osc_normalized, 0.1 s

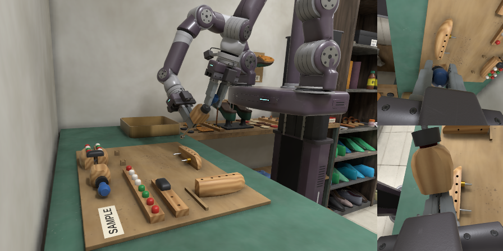R 392 -19 139, -18 68 -71, 97 24 -1, 7. L 370 76 225, 18 -23 -96, 98 6 17, 27. Base. Camera 778 733 298, -43 -88 -19, -90 44 3

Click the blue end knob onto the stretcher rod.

[0.000, 0.000, 0.000, 0.000, 0.000, 0.000, 0.99, 0.002, -0.008, -0.012, 0.000, 0.000, 0.000, 1.00, 0.000, 0.000, 0.000]
